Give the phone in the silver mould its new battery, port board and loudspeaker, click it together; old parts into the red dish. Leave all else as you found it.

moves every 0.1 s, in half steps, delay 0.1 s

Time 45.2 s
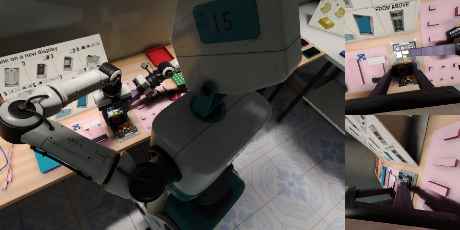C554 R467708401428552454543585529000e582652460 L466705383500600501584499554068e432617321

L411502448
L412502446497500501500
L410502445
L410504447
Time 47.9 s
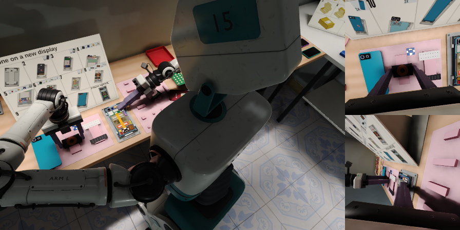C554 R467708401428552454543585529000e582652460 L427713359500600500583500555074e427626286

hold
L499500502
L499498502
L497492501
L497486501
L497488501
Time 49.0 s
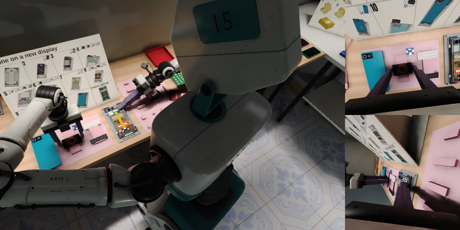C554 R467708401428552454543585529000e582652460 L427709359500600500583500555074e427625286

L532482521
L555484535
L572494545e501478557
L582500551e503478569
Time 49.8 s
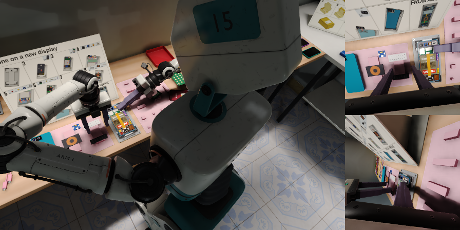C554 R467708401428552454543585529000e582652460 L453706374499600500584501554064e428619307

L575502548
L557510538
L534518526
L516520514
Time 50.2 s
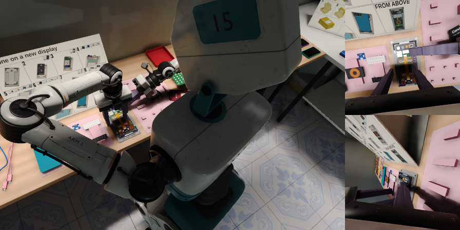C554 R467708401428552454543585529000e582652460 L469707384499600500584501555064e433617323

L502516505
L497512501
L497508501
hold
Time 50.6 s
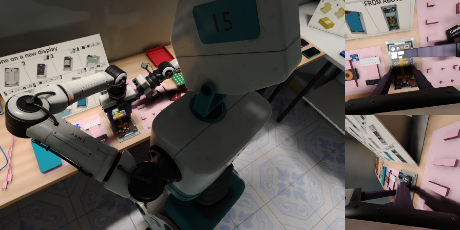C554 R467708401428552454543585529000e582652460 L471710386500600500584500555064e433619326

hold
L496506498500500500482
hold
hold
hold
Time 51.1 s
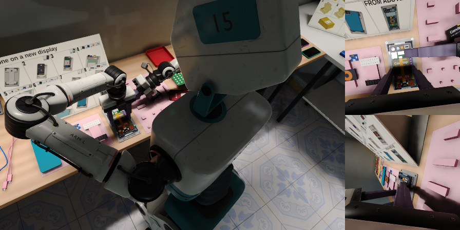C554 R467708401428552454543585529000e582652460 L471710386500600501584499555064e433619325

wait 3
L497504501
L497502501
L498498499
L498496499
L497494501
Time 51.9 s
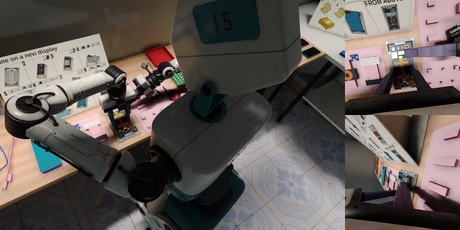C554 R467708401428552454543585529000e582652460 L471710386500600501584500555056e433619325

hold
L497498501
L497508501
L498510499
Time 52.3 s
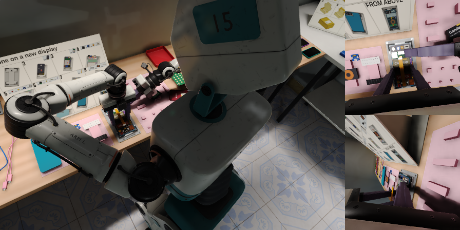C554 R467708401428552454543585529000e582652460 L471709386500600500584500555056e433618325

L497508501
L498506499
hold
hold
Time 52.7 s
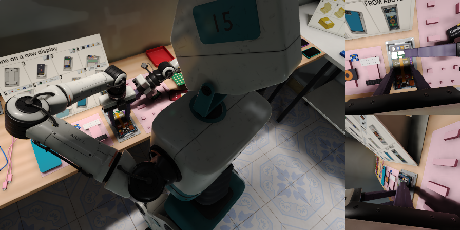C554 R467708401428552454543585529000e582652460 L471710386500600501584500555056e433619325

hold
hold
L497506501498502499510
L498506499498500499506
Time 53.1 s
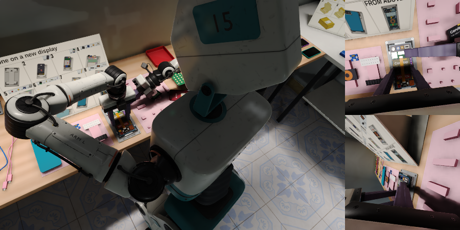C554 R467708401428552454543585529000e582652460 L471710386500600501584500555056e433619325

hold
hold
hold
hold
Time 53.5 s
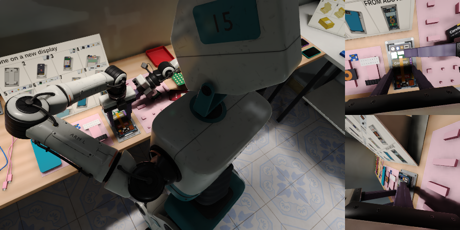C554 R467708401428552454543585529000e582652460 L471710386500600500584500555063e433619325

L496506500
hold
hold
R500522500 L496504500
R500508500 L496500500
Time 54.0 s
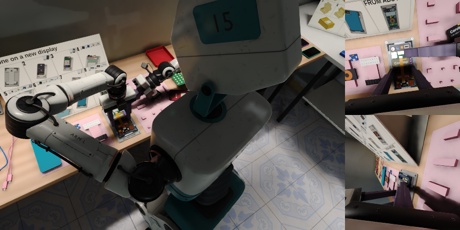C554 R467708401428552454543585529000e582652460 L471710386500600500584500555062e433619325

R500498500 L496492500
R500488500 L497484501e503486497
R516482509500500500500 L497484507
R536482522 L491492516
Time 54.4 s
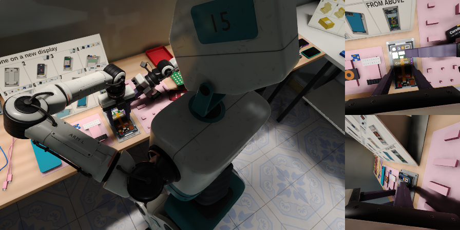C554 R467706401430554454546584530000e581650460 L470708386500600500584500555062e433618325

R554490537499500502500 L490496518
R564496543500500504500 L492500514
R556502536500500504500
R536504522
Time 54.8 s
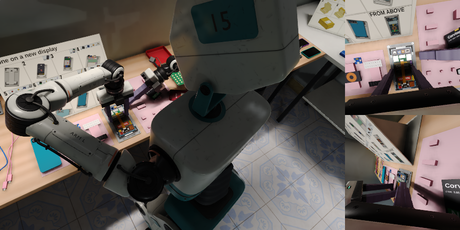C554 R478704408428553454544585529000e596651460 L469707389500600500584500555062e434617326

R518504510
hold
hold
hold
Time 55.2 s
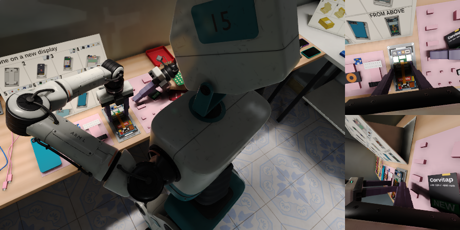C554 R483704411428552454543585529000e603652459 L469707389500600500584500555062e434618326

hold
hold
L500498500
L501498498
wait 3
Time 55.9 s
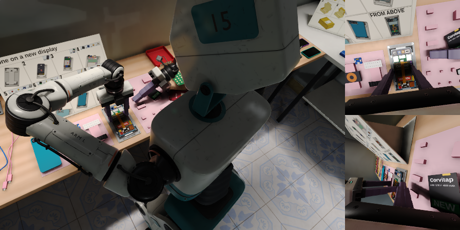C554 R483704411428552454543585529000e603652459 L469706389500600500584500555062e434617326

L497500507500502500460
L494500515500502500460
L487502525500502500460
L481504533500504500500
